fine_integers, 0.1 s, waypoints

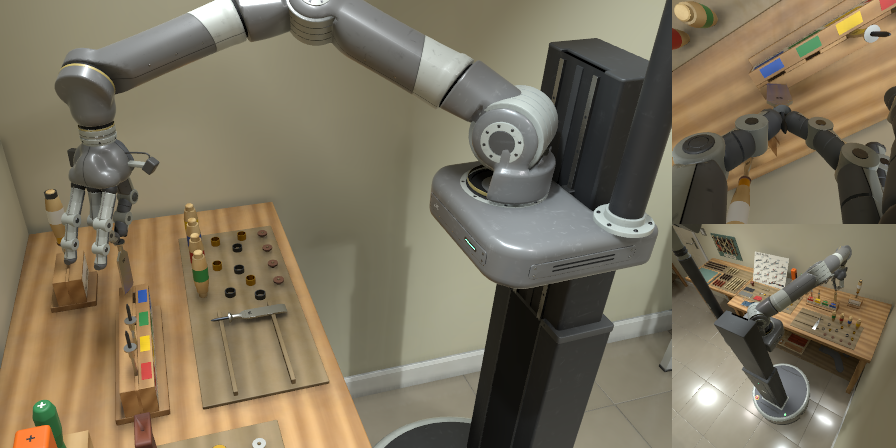R 710 -232 1086, 1 6 -100, 55 83 6, 1, tips 0 -14 175, 30 97 176, 0 10 178, -30 95 176. Base. Camera 631 819 1721, -26 -80 -54, -95 31 1
71025,-23212,108574,-9006,-30019,-948,69,0,-1386,17548,3034,9716,17575,0,1014,17790,-3034,9496,17620,0,0,0

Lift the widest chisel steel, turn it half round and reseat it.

71138,-23162,108552,-6613,-30586,-937,0,0,-499,17204,3034,9678,17593,0,-408,17154,-3034,9524,17608,9,0,12
